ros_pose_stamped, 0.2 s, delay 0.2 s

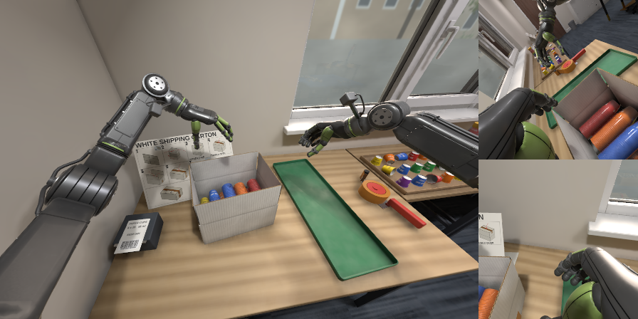R 555 -282 308, 1 55 -83, 100 -7 -3, 60, tips 15 9 124, 21 85 126, 4 85 125, -12 84 121, -27 87 109. L 580 41 330, -1 -21 -98, -2 98 -21, 96, tips 15 12 123, 21 -106 124, 4 -106 125, -12 -107 122, -27 -101 104. Base. Head -5 38. Camera 110 -9 617, 79 -6 -62, -8 -100 0
right_pose: {position: {x: 0.5554, y: -0.2816, z: 0.3081}, orientation: {x: -0.704, y: -0.648, z: -0.202, w: 0.208}}
right_gripper: {position: 0.0603}
right_thumb: {thumb_x: 0.0153, thumb_y: 0.0093, thumb_z: 0.1242}
right_index: {index_x: 0.0213, index_y: 0.0846, index_z: 0.1255}
right_middle: {middle_x: 0.0045, middle_y: 0.0846, middle_z: 0.1252}
right_ring: {ring_x: -0.0123, ring_y: 0.0845, ring_z: 0.1212}
right_little: {little_x: -0.0275, little_y: 0.0869, little_z: 0.1094}
left_pose: {position: {x: 0.5801, y: 0.0410, z: 0.3302}, orientation: {x: 0.009, y: -0.994, z: 0.105, w: 0.004}}
left_gripper: {position: 0.0960}
left_thumb: {thumb_x: 0.0149, thumb_y: 0.0122, thumb_z: 0.1229}
left_index: {index_x: 0.0211, index_y: -0.1061, index_z: 0.1241}
left_middle: {middle_x: 0.0037, middle_y: -0.1062, middle_z: 0.1253}
left_ring: {ring_x: -0.0124, ring_y: -0.1066, ring_z: 0.1219}
left_little: {little_x: -0.0274, little_y: -0.1014, little_z: 0.1038}
base: {forward: 0.0000, left: 0.0000, turn_left: 0.000}
head: {pan: -0.082, tilt: 0.659}

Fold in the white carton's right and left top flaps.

right_pose: {position: {x: 0.5554, y: -0.2798, z: 0.3079}, orientation: {x: -0.704, y: -0.648, z: -0.202, w: 0.208}}
right_gripper: {position: 0.0606}
right_thumb: {thumb_x: 0.0156, thumb_y: 0.0092, thumb_z: 0.1242}
right_index: {index_x: 0.0212, index_y: 0.0842, index_z: 0.1256}
right_middle: {middle_x: 0.0044, middle_y: 0.0843, middle_z: 0.1253}
right_ring: {ring_x: -0.0122, ring_y: 0.0838, ring_z: 0.1212}
left_pose: {position: {x: 0.5806, y: 0.0428, z: 0.3299}, orientation: {x: 0.009, y: -0.994, z: 0.106, w: 0.004}}
left_thumb: {thumb_x: 0.0151, thumb_y: 0.0116, thumb_z: 0.1234}
left_index: {index_x: 0.0210, index_y: -0.1053, index_z: 0.1242}
left_middle: {middle_x: 0.0038, middle_y: -0.1064, middle_z: 0.1253}
left_ring: {ring_x: -0.0124, ring_y: -0.1066, ring_z: 0.1220}
left_little: {little_x: -0.0278, little_y: -0.1042, little_z: 0.1025}
base: {forward: -0.0027, left: -0.0070, turn_left: 0.023}
head: {pan: -0.083, tilt: 0.659}
